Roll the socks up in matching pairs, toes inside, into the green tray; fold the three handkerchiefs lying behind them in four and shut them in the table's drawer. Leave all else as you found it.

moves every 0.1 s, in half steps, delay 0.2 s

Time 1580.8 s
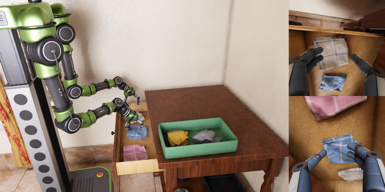C526 R472711557517597516402514516049t500466646i512533647m488532647e394644483 L465707639518598501598482507069t500544645i512457647m488458647e370644584

R474508508484524512500i500499500
R474510508486524512500
R477510507488526514500
R477512507488526514500
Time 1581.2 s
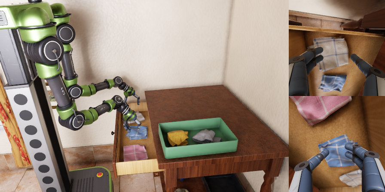C526 R468712559513599506404511527040t500471645i512528647m488528647e398643489 L465707639517598501598482507069t500544645i512457647m488458647e370644584

R479514507490526515500
R481516505490524515500
R481518505490524515500
R483518505490524515500
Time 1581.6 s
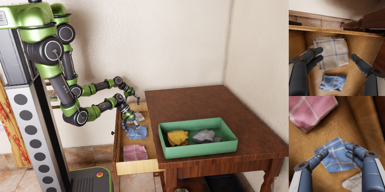C526 R465714560506600499408506539041t500470646i512528647m488529647e401642495 L465707639518598501598482507069t500544645i512457647m488458647e370644584

R483518504490524513500
R485516504492520511500
R490514502493516509500
hold
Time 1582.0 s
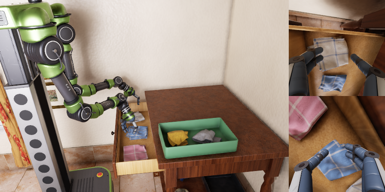C526 R462717561498600493414502551041t500470646i512528647m488529647e405640502 L465707639518598501598482507069t500544645i512457647m488458647e370644584

R496504499
hold
hold
hold
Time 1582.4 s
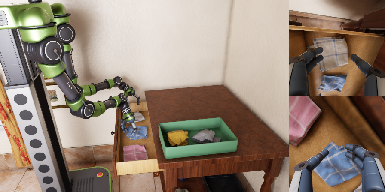C526 R461719561493599490418500557041t500470646i512528647m488529647e407638506 L465707639518598501598482507069t500544645i512457647m488458647e370644584

R500502500t500499500i500501500m500501500
R500504500
R500508500
R500512500i500501500
R500514500502500500500
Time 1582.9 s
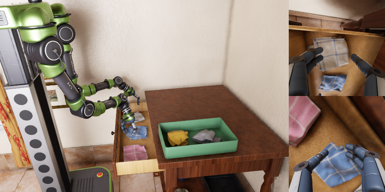C526 R461720561493599490418500557042t500470646i512529647m488529647e407638506 L465707639518598501598482507069t500544645i512457647m488458647e370644584

R500516500
R500516500
R500516500
R500516500
